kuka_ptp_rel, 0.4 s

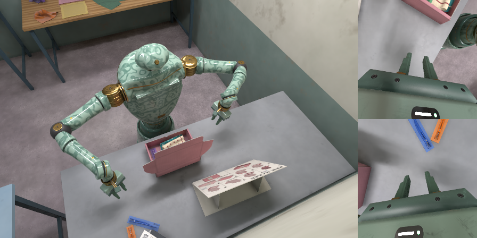R joints 112 77 -107 105 -115 76 -20, 522 -417 927, 33 8 -94, 44 -90 7, 39. L joints 94 64 -75 122 134 -109 9, 420 239 972, -2 -21 -98, -100 -9 4, 30. Torso joints 263. Base. Camera 903 -305 2039, -47 28 -84, 50 87 1

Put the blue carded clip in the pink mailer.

R: PTP_REL {A1 -4.06, A2 -11.26, A3 -0.49, A4 -19.43, A5 13.84, A6 -5.36, A7 -17.91}
L: PTP_REL {A1 0.10, A2 0.05, A3 0.02, A4 0.10, A5 0.09, A6 -0.05, A7 0.09}
